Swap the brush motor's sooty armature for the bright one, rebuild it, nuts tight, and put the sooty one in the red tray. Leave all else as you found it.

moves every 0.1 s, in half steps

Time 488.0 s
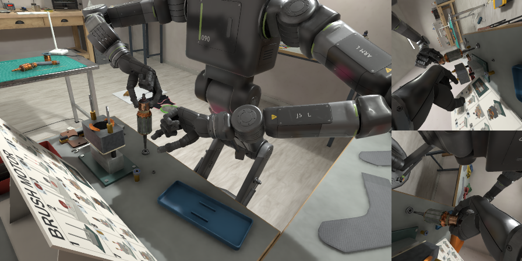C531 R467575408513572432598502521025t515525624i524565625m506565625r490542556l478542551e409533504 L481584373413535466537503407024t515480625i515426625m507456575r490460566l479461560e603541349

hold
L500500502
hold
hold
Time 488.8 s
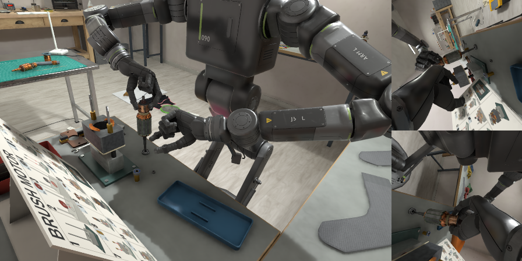C531 R467576409513573432598502521025t515526624i524566625m506565625r490542556l478542551e409533505 L480586374412534467535500406024t515480625i515426625m507456575r490460566l479461560e601542348

hold
hold
R500496500 L500498500
L500498498
hold
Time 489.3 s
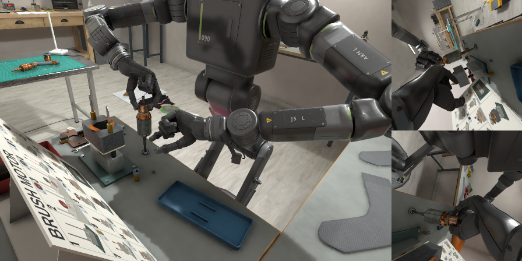C531 R467576408513573432598502521025t515525624i524565625m506565625r490542556l478542551e409534504 L480586374412534467535500406024t515480625i515426625m507456575r490460566l479461560e601541348

hold
hold
R501498504
R501500508
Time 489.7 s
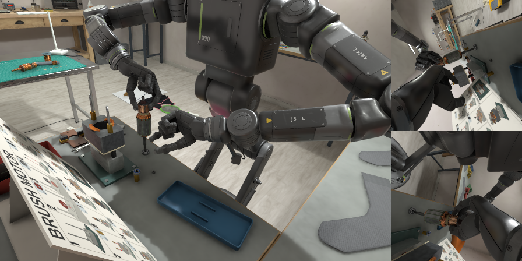C531 R467576408513573432598502521025t515526624i524566625m506565625r490542556l478542551e409534504 L480586374412534467535500406024t515480625i515426625m507456575r490460566l479461560e601541348

R501502508t500529490i497484495
R501502506
R499502504
R499504504
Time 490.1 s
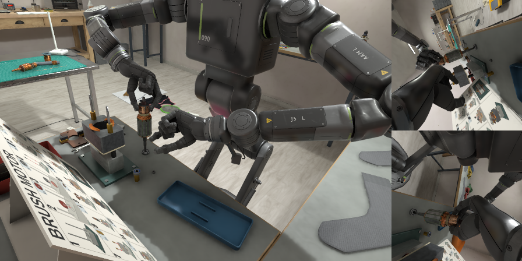C531 R467578409513573432598502521025t515526624i524566626m506565625r490542556l478542551e410534505 L480586374412534467535500406024t515480625i515426625m507456575r490460566l479461560e601541348

R500504502
R500504502
R500504502
hold
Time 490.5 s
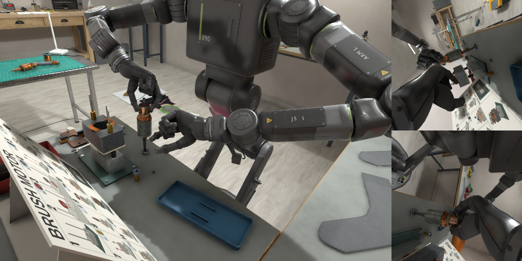C531 R467578410513572432598502521024t513526624i523565625m506565625r490542556l478542551e410535506 L480586374412533467535500406024t515480625i515426625m507456575r490460566l479461560e601541348

hold
R498498500
R498492500
R500488500
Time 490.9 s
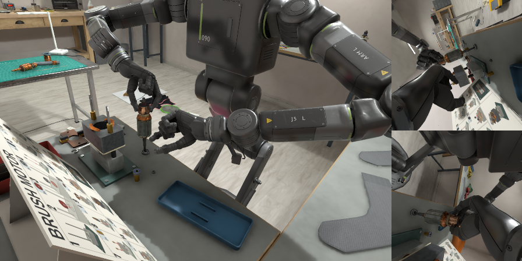C531 R467578410513573433598502521025t514526624i524565626m506565625r490542556l478542551e410534505 L480586374412534467535500406024t515480625i515426625m507456575r490460566l479461560e601541348

R500484500
hold
L502498502
R503494504
